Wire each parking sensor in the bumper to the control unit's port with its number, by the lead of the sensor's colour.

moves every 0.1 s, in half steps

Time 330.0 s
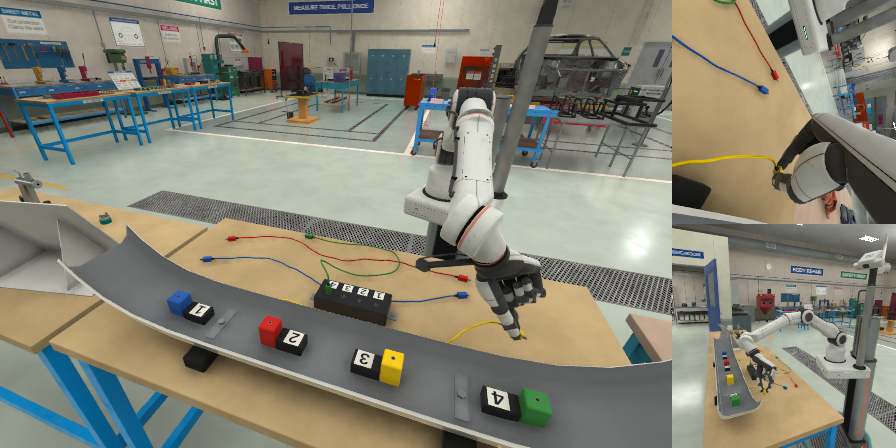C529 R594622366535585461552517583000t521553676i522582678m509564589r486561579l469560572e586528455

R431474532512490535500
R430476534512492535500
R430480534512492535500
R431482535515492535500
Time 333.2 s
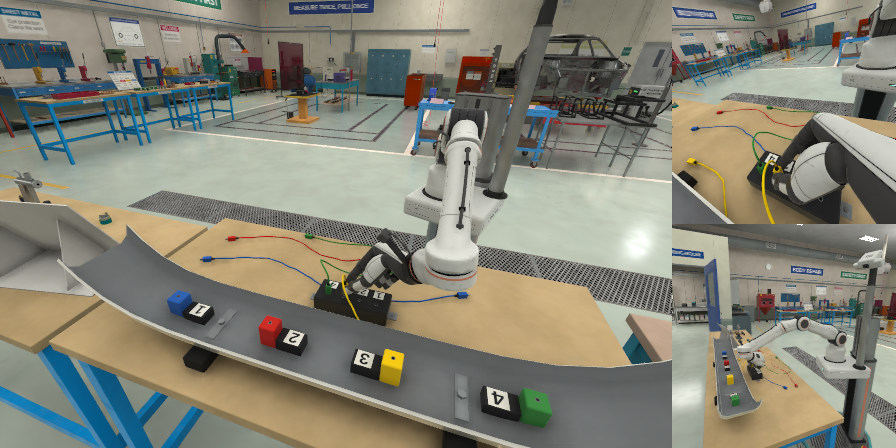C529 R510624398434574507515504599000t522553676i523582678m509564589r486561579l469560572e582539451

R492504504t502515495i502485495
Rt502512497i502487496
Rt502510497i502489496
hold
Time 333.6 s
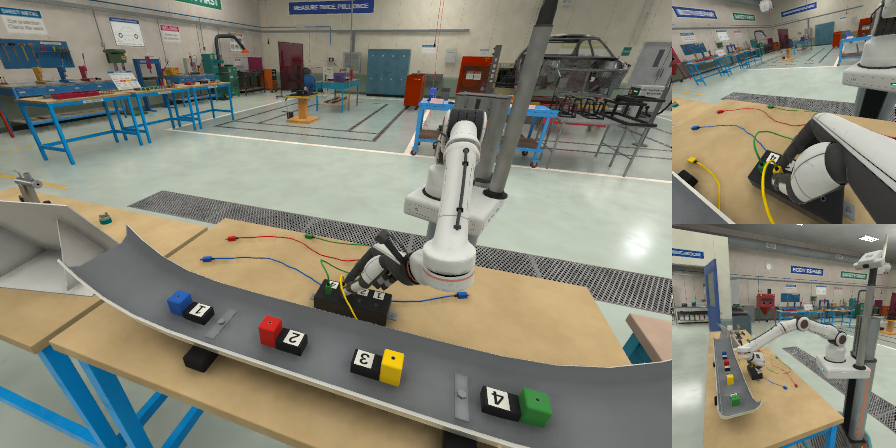C529 R510625399434574507514504599000t522552677i523582678m509564589r486561579l469560572e582539451

Rt501511497
R500500503
R502502504
R502504504
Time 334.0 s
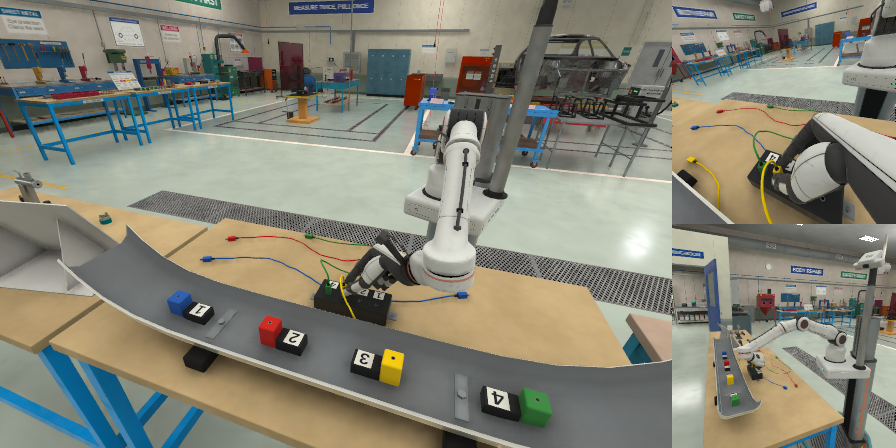C529 R510625399434574507514504599000t522552677i523582678m509564589r486561579l469560572e582539451

R502504504
R500506503
R500508503
R499510504
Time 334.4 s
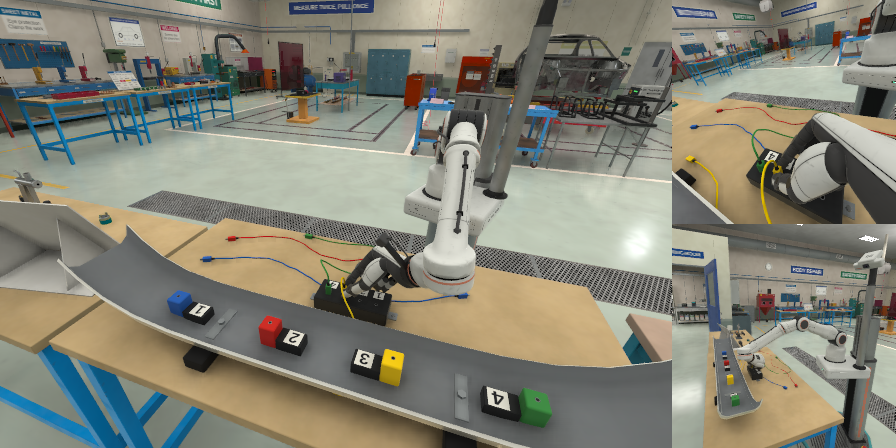C529 R510627399433574507514504599000t522552677i523582678m509564589r486561579l469560572e582540451

R498514503t501512496i501488496
R498516503t501515495i502486495
R498516503t501517494i502484495
R498518503t501519494i503481494
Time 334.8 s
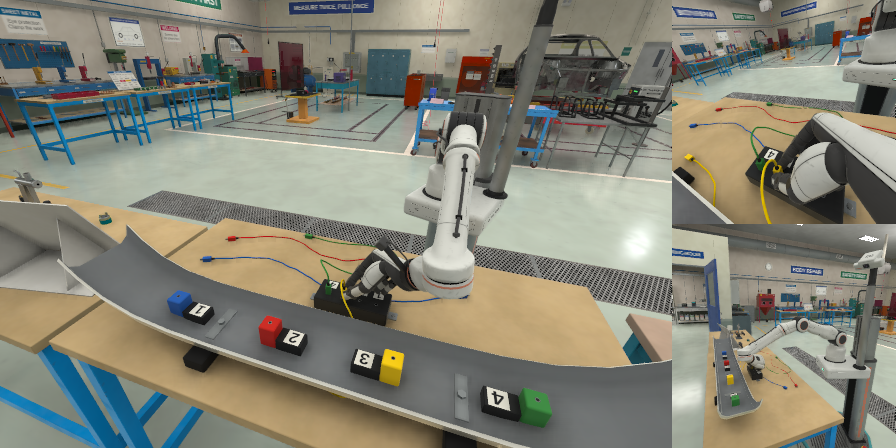C529 R510629399433574507514504599000t523553676i522582678m509564589r486561579l469560572e582541450

R497520505t501521493i503479493
R497522505t501523492i504476491
R497520505i504477491
hold
R498508503
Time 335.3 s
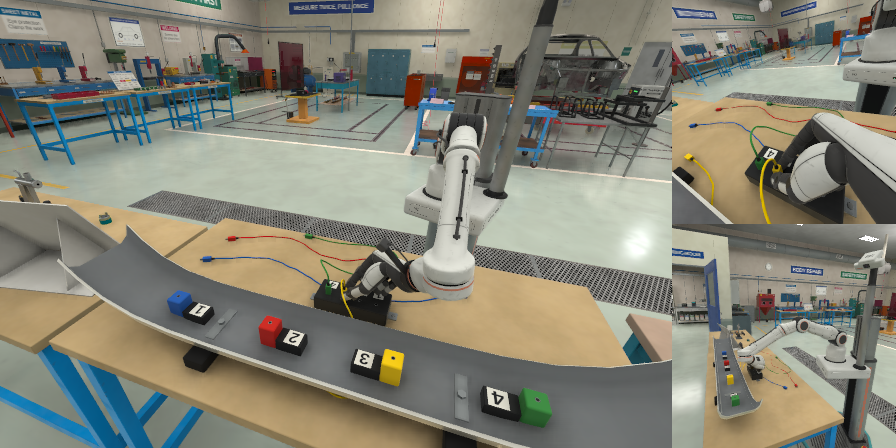C529 R510629399433574507514504599000t524553677i523582678m509564589r486561579l469560572e582542450

R499496504
R499496504
hold
Rt501522492i504480492
Rt501520493i503481493
Rt500513496i502488496m500501499r499501499l500500499
Rt500511497i501490497
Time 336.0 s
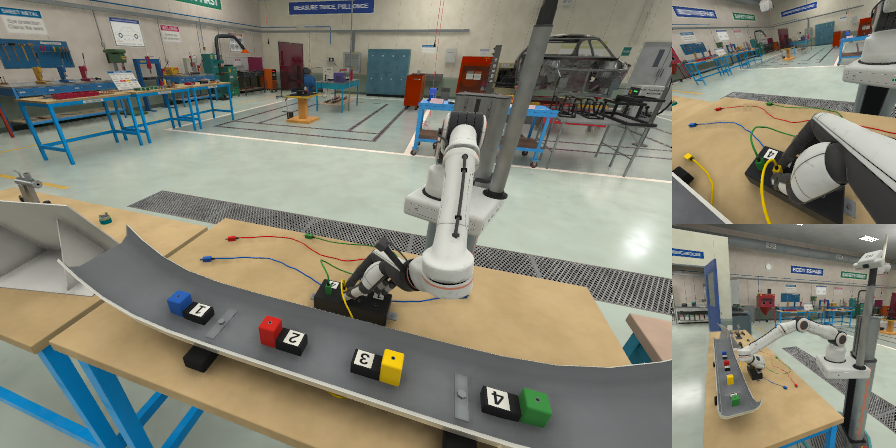C529 R510629399434574507514504599000t523552677i523582678m510565588r485561579l468560572e582541450

hold
Rl501500500
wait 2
Rt500506498i501495498
R500502503t500500499i500499500l499500500
Rt500499500i500501500l499500500
R503496502t500499500i500502500l501500500
R517480500t500498500i500502500l501500500
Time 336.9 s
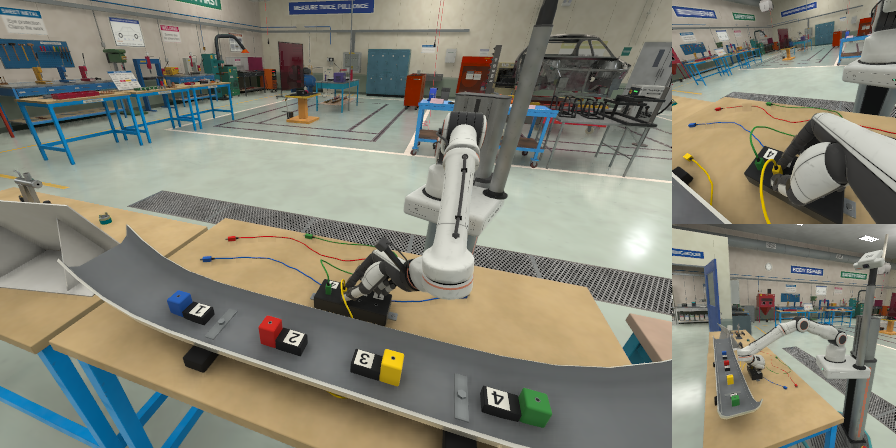C529 R511629399434574507514504599003t523550677i523584678m510565588r485561578l467560571e582541450

R533458499498500499500t500498500i499503500
R547430496495500489500t500497500i500501500m500500501r500499501l501500501
R548416495492502480500t499498500m500500503r500499502l502497504
R542408496490502473500m499499508r501497508l502497508
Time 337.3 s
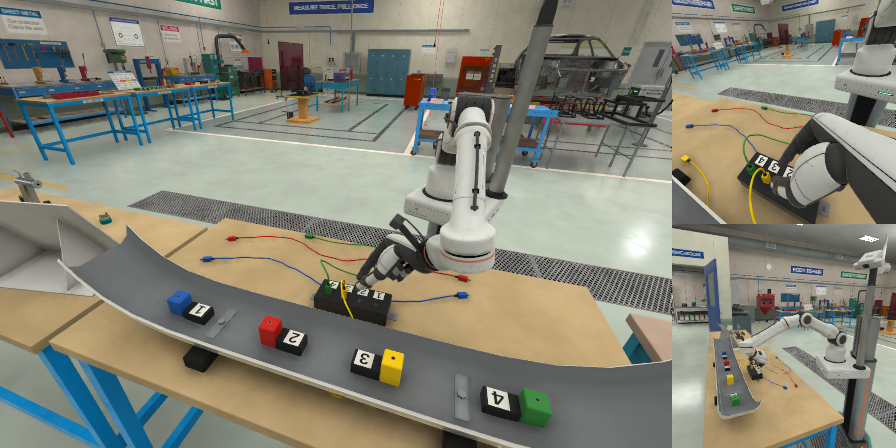C529 R520616397439579504515506599007t522547677i523586678m510565589r485561580l468559573e586530454

R538410498489502468500m499497511r500498506l501497509
R544422507488502465500i499500500m500499506r500498509l501499506
R556436515488502462500m500498506r500499507l501499505
R565456529489502463500m500499505r500499506
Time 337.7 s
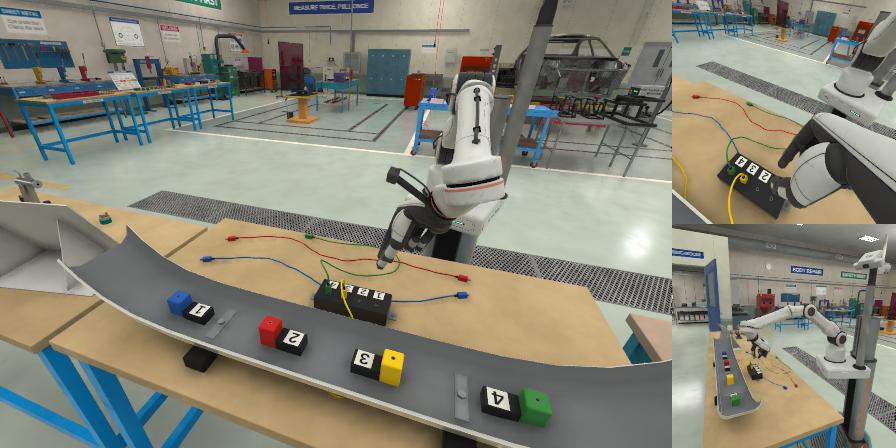C529 R532600398462592497518511598006t522547677i522586678m509562599r486557591l469556582e586518462

R568474538491502464500m500499505
R569490544492502463500
R568502546493502461500m500501502
R564514548493502461500
